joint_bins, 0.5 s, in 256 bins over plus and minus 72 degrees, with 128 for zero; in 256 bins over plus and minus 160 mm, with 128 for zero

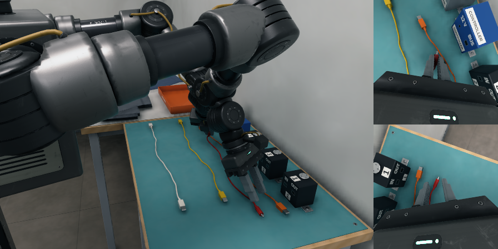R joints 103 3 -133 101 -76 -4 73, 523 -223 63, 19 -48 -86, -93 -37 0, 31. L joints 99 -6 -134 81 -70 -10 43, 618 145 52, 41 40 -82, 70 -71 0, 10. Torso joints 720. Base. Camera 97 -634 522, 43 79 -43, 88 -48 0

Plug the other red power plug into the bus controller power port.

126 123 125 107 127 150 141 72 127 143 139 146 135 104 95 1 128 128 128 128
